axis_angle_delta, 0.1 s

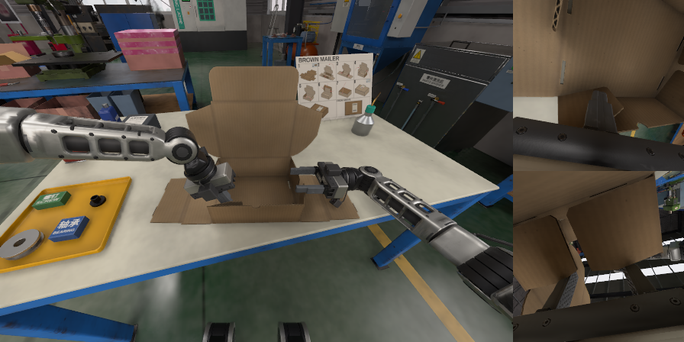R 468 -118 92, -3 100 2, -100 -3 8, 67. L 409 76 59, 1 -36 -93, 3 -93 36, 0. Base. Head 0 43. Camera 121 -1 448, 73 0 -68, 0 -100 0

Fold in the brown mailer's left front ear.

right position: 0.0 0.1 -1.4; rotation: -0.73 0.68 -0.10 1.6; gripper: 6.9
left position: 2.4 4.5 -0.1; rotation: -1.00 0.00 0.00 3.0; gripper: 0.1
base: 0.0 0.0 0.0
head: 0.1 -0.1
